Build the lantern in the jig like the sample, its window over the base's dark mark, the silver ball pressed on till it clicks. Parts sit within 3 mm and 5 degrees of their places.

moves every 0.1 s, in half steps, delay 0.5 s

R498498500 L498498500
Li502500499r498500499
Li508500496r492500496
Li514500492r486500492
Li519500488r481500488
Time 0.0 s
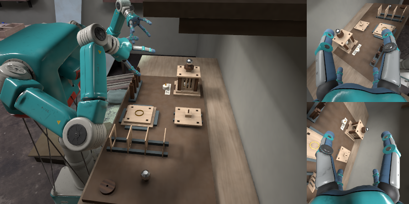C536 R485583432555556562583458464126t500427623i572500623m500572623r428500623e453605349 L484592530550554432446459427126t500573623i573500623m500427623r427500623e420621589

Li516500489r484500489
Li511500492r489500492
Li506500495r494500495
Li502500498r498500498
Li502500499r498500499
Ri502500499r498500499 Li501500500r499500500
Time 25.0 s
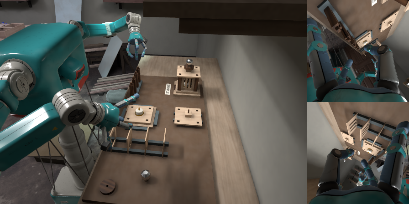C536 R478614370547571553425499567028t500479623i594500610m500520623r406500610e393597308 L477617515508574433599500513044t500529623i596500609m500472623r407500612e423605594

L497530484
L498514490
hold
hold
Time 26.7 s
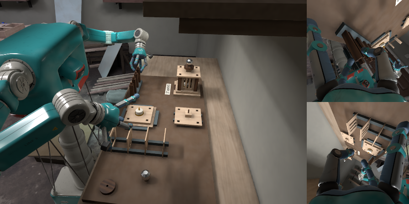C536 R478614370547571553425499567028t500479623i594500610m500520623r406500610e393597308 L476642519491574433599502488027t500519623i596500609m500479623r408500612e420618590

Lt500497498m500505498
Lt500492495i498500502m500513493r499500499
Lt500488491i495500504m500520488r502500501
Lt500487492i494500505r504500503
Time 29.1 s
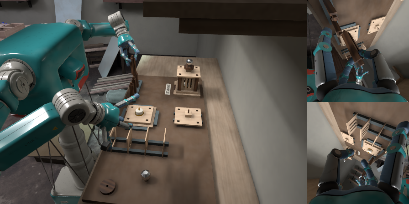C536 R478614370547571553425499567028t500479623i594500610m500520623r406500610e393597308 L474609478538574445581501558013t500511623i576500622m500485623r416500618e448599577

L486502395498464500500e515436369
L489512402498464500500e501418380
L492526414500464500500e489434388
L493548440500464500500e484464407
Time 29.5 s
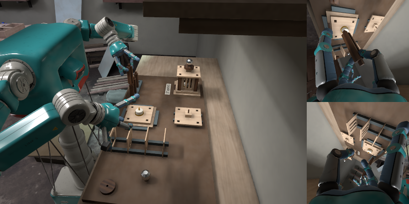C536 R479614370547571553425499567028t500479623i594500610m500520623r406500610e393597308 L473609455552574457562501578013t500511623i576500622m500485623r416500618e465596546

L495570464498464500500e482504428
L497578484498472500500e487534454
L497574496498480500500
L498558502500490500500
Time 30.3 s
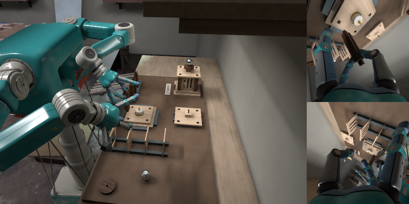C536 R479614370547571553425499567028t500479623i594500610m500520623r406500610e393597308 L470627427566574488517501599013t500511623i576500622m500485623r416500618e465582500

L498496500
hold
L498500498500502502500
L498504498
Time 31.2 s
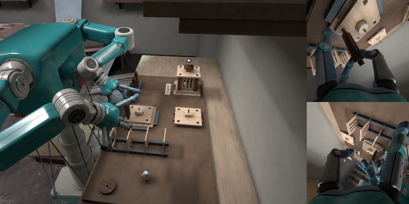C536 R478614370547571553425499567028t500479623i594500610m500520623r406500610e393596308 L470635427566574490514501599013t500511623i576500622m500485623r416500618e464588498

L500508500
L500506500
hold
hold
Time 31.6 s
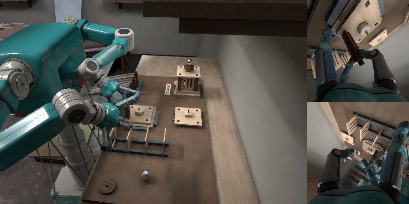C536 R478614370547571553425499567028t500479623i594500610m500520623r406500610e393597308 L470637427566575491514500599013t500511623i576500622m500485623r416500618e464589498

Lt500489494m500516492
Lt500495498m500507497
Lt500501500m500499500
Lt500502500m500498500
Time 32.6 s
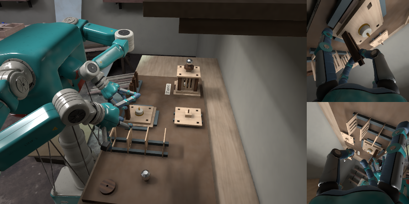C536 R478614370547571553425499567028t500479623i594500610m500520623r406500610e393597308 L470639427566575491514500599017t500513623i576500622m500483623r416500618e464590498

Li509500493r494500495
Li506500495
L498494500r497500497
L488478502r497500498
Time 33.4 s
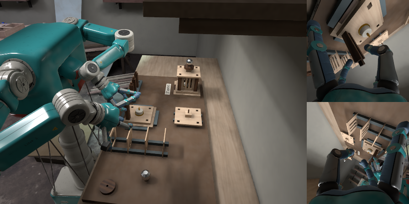C536 R478614370547571553425499567028t500479623i594500610m500520623r406500610e393596308 L470639427566575491514500599044t500529623i594500610m500472623r409500613e464590498

L504462552500534500500r497500497
L509478568500536500500
L510488573500536500500r497500497e511504622
L509494580500536500500r497500497e501516632
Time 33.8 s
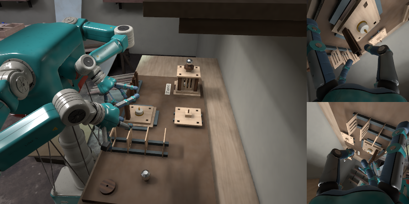C536 R478614370547571553425499567028t500479623i594500610m500520623r406500610e393597308 L467631428565575488517500598044t500529623i596500609m500472623r407500612e465583498

L510496584500536500500r497500497
L510498586500536498500
L510500584500536500500
L510498584500536500500
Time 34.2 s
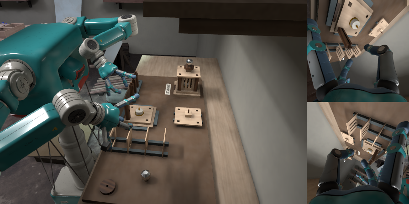C536 R479614370547571553425499567028t500479623i594500610m500520623r406500610e393596308 L467621437560575472542501591044t500529623i596500609m500472623r407500611e468575516

L510498584500536500500
L510498584502536500500
L512498583502538498500
L512498583500538498500
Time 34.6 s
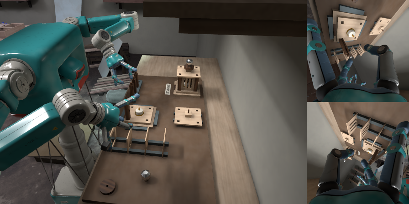C536 R479614370547571553425499567028t500479623i594500610m500520623r406500610e393596308 L469621455550575456565501576044t500529623i596500609m500472623r407500611e466578546

L512498583500536500500
L512496581500536500500
L511498579500536500500
L511500577500536498500
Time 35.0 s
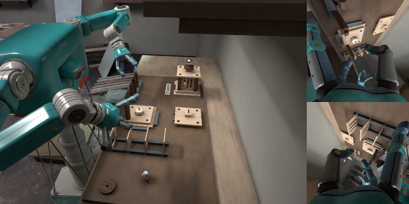C536 R478614370547571553425499567028t500479623i594500610m500520623r406500610e393596308 L471621473537575445583501556044t500529623i596500609m500472623r407500611e451575574

L509502576500538498500
L507510568500538500500
L507520556500538500500
L504536530500532498500
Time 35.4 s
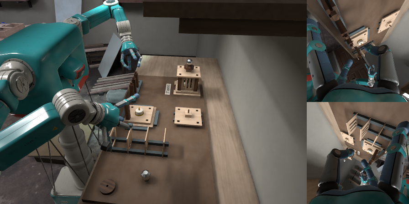C536 R478614370547571553425499567028t500479623i594500610m500520623r406500610e393596308 L474621491521574436595501532044t500529623i596500609m500472623r407500611e433570590

L498552502500522498500e521524492
L495548487500512500500
L497534482
L498518488
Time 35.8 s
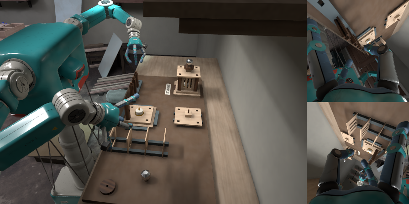C536 R478614370547571553425499567028t500479623i594500610m500520623r406500610e393596308 L476623507503574433600501506044t500529623i596500609m500472623r407500611e424573595

L497506496
hold
hold
L498508492t500498500m500501501
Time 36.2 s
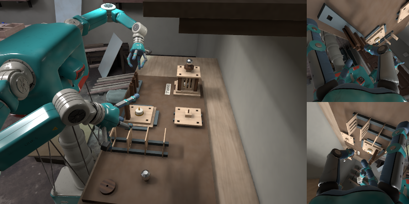C536 R478614370547571553425499567028t500479623i594500610m500520623r406500610e393596308 L476632510492574433599501489044t500529623i596500609m500472623r407500611e428578594

L497520486t500494500m500504501
L497524482m500505500
L497524484t500494500m500506500
L497520486500498502500t500494500m500506500
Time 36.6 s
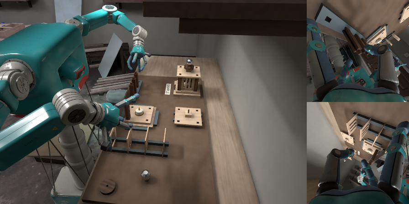C536 R478614370547571553425499567028t500479623i594500610m500520623r406500610e393596308 L475635508492574433599501489044t500529623i596500609m500472623r407500611e429580593

L496514491t500494500m500506500
L497506494t500494500m500506500
Lt500494500m500506500
Lt500494500m500506500
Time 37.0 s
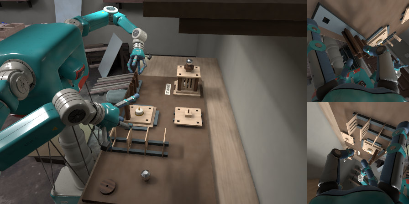C536 R479614370547571553425499567028t500479623i594500610m500520623r406500610e393596308 L475639506492574433599501489037t500524623i596500609m500474624r407500611e431582592

Lt500494500m500506500
Lt500497499m500505498r497500497
Lt500493495i498500502m500513493r498500498
Lt500488492i495500504m500520488r501500501
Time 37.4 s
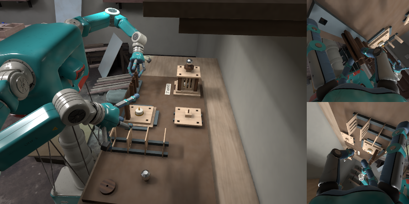C536 R478614370547571553425499567028t500479623i594500610m500520623r406500610e393596308 L475642503491574433599502489024t500518623i596500609m500481624r407500611e432584591

Lt500486491m500521487r504500503
Lt500489494i495500504m500516491r505500504
Li495500504r505500504
L500492500i495500504r505500503
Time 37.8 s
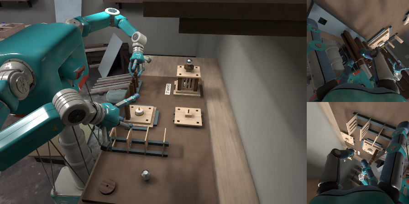C536 R478614370547571553425499567028t500479623i594500610m500520623r406500610e393596308 L475642503492574433599502489017t500513624i596500609m500483625r407500611e432584591

L498470500i494500504r503500502
L498444500i494500504r502500501
L498416500502502500500i494500504r504500502e494458501
L499400496i494500503e496452499
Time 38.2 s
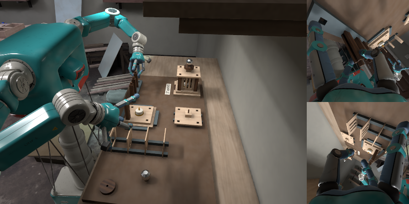C536 R478614370547571553425499567028t500479623i594500610m500520623r406500610e393596308 L475642503492574433599502489013t500513623i591500613m500486623r411500614e432584591

L503404475500502500500e514466487
L511418451500504500500i498500501r504500502e534476475
L518444427i497500501r504500502e559488456
L521470408500504502500e571496444
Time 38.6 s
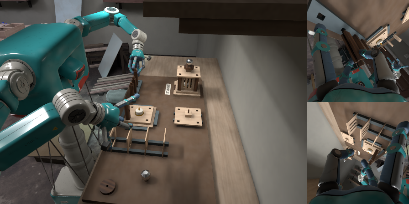C536 R479614370547571553425499567028t500479623i594500610m500520623r406500610e393596308 L475637503492574433599502489014t500513623i585500617m500486623r415500617e432582592

L523484398r503500501e575500433
L523494398498502500500i498500501r503500501e571502425
L523498396
L523498398500502500500
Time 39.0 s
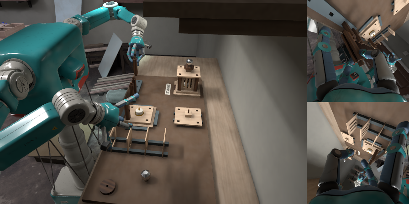C536 R478614370547571553425499567028t500479623i594500610m500520623r406500610e393596308 L476617498491574434599502487014t500513623i579500620m500486623r419500619e435573589

L521498398
L521498398500502500500e546498410
L523498398e540496403
L523498398500502500500e534502400
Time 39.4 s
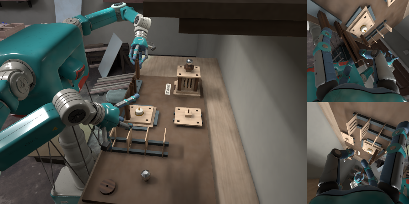C536 R479614370547571553425499567028t500479623i594500610m500520623r406500610e393596308 L481613477488574434599503485014t500513623i577500621m500486623r424500621e450573575

L521504398t500488493m500519489e526510401
L522512404500502500500e519512399
L519534417500502500500e512526412
L514556436498502500500e507540429
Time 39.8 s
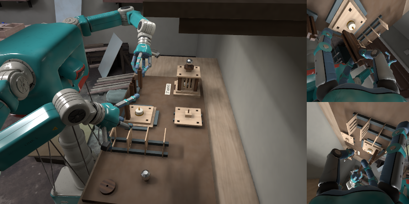C536 R479614370547571553425499567028t500479623i594500610m500520623r406500610e393596308 L486614455486574434599503483014t500513623i576500622m500486623r425500622e462574555

L508570466498502500500e501544463
L502572491
L498558502
L496538503
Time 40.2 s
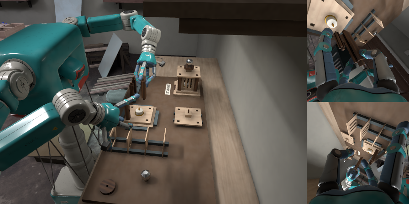C536 R479614370547571553425499567028t500479623i594500610m500520623r406500610e393596308 L492615433485574435598504482013t500513622i576500622m500486623r425500622e468575533

L498516500
hold
hold
L498496500
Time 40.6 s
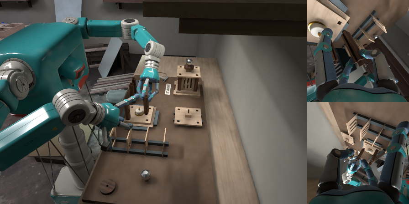C536 R479614370547571553425499567028t500479623i594500610m500520623r406500610e393596308 L494629424484574435598504480013t500513622i576500622m500486623r425500622e469584523

hold
L500500502500502498500
L501502504
L499506504
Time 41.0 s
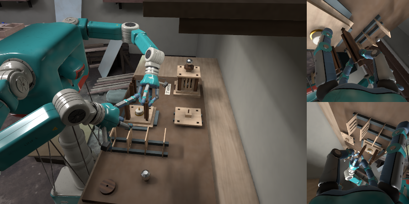C536 R479614370547571553425499567028t500479623i594500610m500520623r406500610e393596308 L494635424484574435598504480013t500513622i576500622m500486623r425500622e469588523

L498508502
L498508500
L498508500
L500508500
L500508500
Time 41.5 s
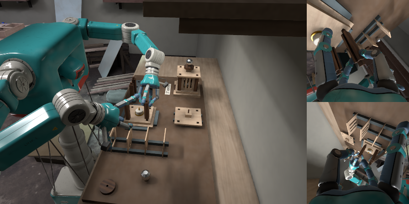C536 R479614370547571553425499567028t500479623i594500610m500520623r406500610e393596308 L494636425484574435598503479013t500513622i576500622m500486623r425500622e469588523

L498506500
hold
hold
hold
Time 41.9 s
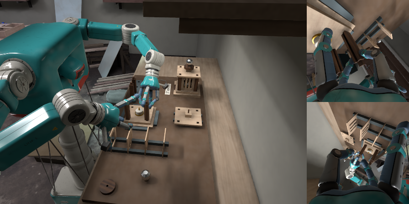C536 R479614370547571553425499567028t500479623i594500610m500520623r406500610e393596308 L494638425484574435598503479013t500513622i576500622m500486623r425500622e469590523

Lt500492496m500512494
Lt500499499m500502499
Lt500501500m500499500
Lt500502500m500498500
Lt500503500m500497500
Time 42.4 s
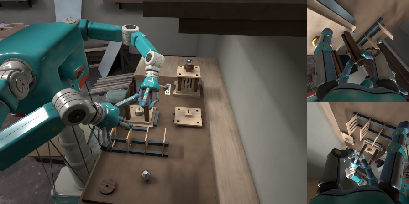C536 R479614370547571553425499567028t500479623i594500610m500520623r406500610e393596308 L494639425484574435598503479013t500513622i576500622m500486623r425500622e469591523

Lt500507500i504500498m500494500r496500498
Lt500513500i511500494m500487500r488500494
Li512500493m500489500r486500492
Li511500493r487500492
Li511500492m500497500r490500492
Lr492500494
L498496500i506500495
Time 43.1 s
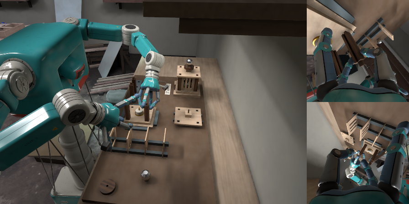C536 R479614370547571553425499567028t500479623i594500610m500520623r406500610e393596308 L494640425484574435598503479025t500519623i577500621m500481623r423500621e469591523

Li504500497
Lr499500499
L501488506
L503468518
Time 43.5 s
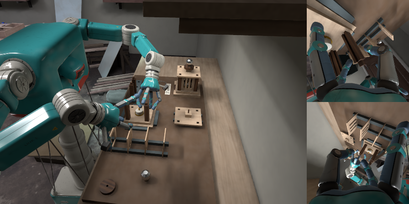C536 R479614370547571553425499567028t500479623i594500610m500520623r406500610e393596308 L494640425484574435598503479043t500528623i591500613m500471623r408500612e469591523

L499456537e503472536
L488462563r498500498e497470570
L478474586498498498500e492478593
L472484597498496498500e482486605
